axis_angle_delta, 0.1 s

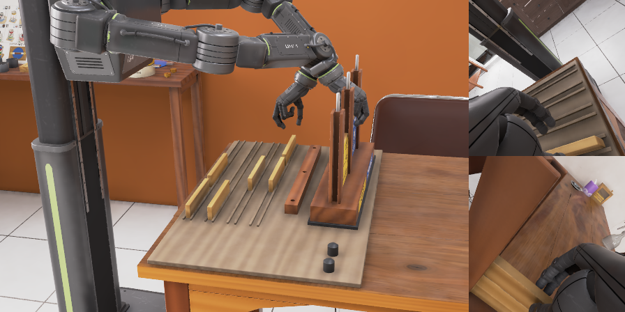R 635 103 927, -2 1 -100, 100 -1 -2, 16, tips 13 24 105, 19 52 106, 6 52 105, -9 36 47, -18 35 43. L 450 236 862, 12 0 -99, 92 37 11, 30, tips 12 -18 105, 20 -61 105, 5 -61 105, -8 -34 55, -18 -33 50. Base. Camera 828 -1475 1479, -28 88 -38, 96 29 -3

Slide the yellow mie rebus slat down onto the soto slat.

right position: -1.4 -0.1 2.9; rotation: 0.07 -0.04 1.00 5.0; gripper: 3.0; thumb: 0.0 -0.6 0.0; index: 0.0 0.9 0.0; middle: 0.0 0.8 0.0; ring: 0.0 -0.2 0.6; little: 0.1 -0.2 0.5
left gripper: 3.1; thumb: 0.0 0.0 0.0; index: 0.0 0.0 0.0; middle: 0.0 0.0 0.0; ring: 0.0 0.0 0.0; little: 0.0 0.0 0.0
base: 0.0 0.0 0.0
